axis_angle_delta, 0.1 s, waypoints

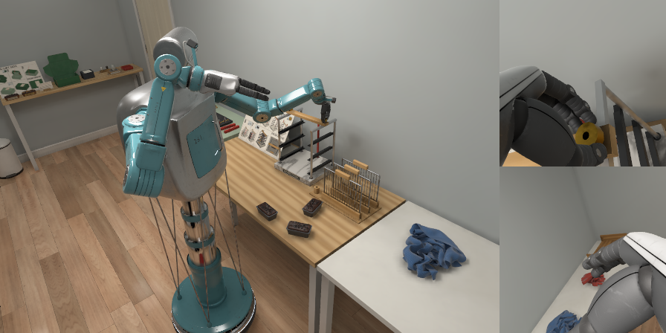R 419 -197 1549, 34 80 -49, 92 -39 1, 96, tips 15 -12 123, 21 106 124, 4 106 125. L 462 577 1128, 1 0 -100, -5 -100 0, 22, tips 17 -28 124, 24 -64 125, 6 -65 125. Base. Camera 803 -1036 1871, -37 77 -52, 92 39 -8

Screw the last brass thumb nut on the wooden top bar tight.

right position: 0.0 0.0 0.0; rotation: 0.23 -0.74 -0.63 0.3
left position: 0.0 0.0 0.1; rotation: -0.01 0.01 -1.00 40.5; gripper: 0.7; thumb: -0.1 -0.7 -0.1; index: 0.0 0.2 0.0; middle: 0.0 0.5 -0.2
base: 0.0 0.0 0.0
